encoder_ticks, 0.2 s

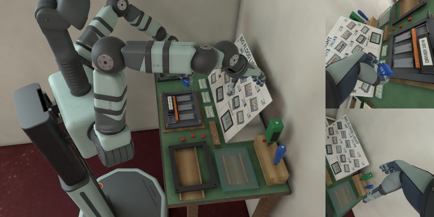R joints 170 -14 -36 99 -43 -35 11, 496 -264 1223, 0 0 -100, 100 0 0, 81, tips 13 -10 103, 18 89 104, 3 90 105, -11 90 102. L joints 122 23 16 94 -12 -23 -77, 528 142 879, 0 0 -100, -34 94 0, 19, tips 13 -18 104, 13 -62 105, 5 -38 53, -9 -36 47. Torso joints 715. Base. Camera 42 -710 1869, 24 59 -77, 88 -46 -8
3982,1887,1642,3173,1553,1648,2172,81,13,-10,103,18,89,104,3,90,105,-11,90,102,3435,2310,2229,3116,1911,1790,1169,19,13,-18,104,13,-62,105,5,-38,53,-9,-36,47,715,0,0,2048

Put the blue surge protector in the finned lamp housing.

3981,1887,1642,3172,1554,1648,2173,81,13,-10,103,18,89,104,3,90,105,-11,90,102,3471,2269,2229,3195,1884,1764,1094,4,13,-27,103,14,-52,103,5,-37,53,-9,-35,47,715,0,0,2048
